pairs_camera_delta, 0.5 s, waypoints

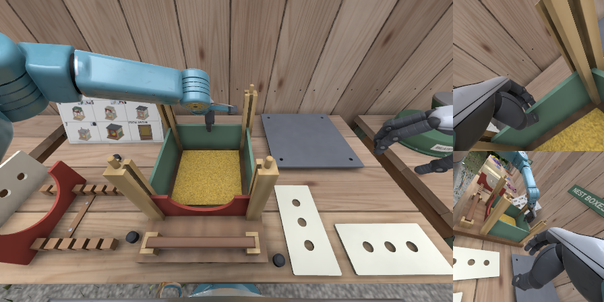R 331 11 290, -12 57 82, -78 -56 27, 57, tips 15 11 125, 24 83 126, 7 83 126. L -61 -89 551, 0 63 78, 6 78 -63, 12, tips 15 -33 124, 25 -59 125, 6 -61 125. Base. Head 0 48. Camera 495, 0 -67 -74

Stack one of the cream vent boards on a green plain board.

R: position x=-68 y=+77 z=+60 rotation rx=-2.3 ry=-8.9 rz=-16.2 grip=+1 thumb thumb_x=+0 thumb_y=+0 thumb_z=+0 index index_x=+0 index_y=+0 index_z=+0 middle middle_x=+0 middle_y=+0 middle_z=+0 | L: position x=-27 y=-49 z=-84 rotation rx=+0.1 ry=+0.0 rz=+0.0 grip=+11 thumb thumb_x=+0 thumb_y=+6 thumb_z=+0 index index_x=-1 index_y=-7 index_z=+0 middle middle_x=+0 middle_y=-6 middle_z=+0 | base forward=+0 left=+1 turn_left=+0.0
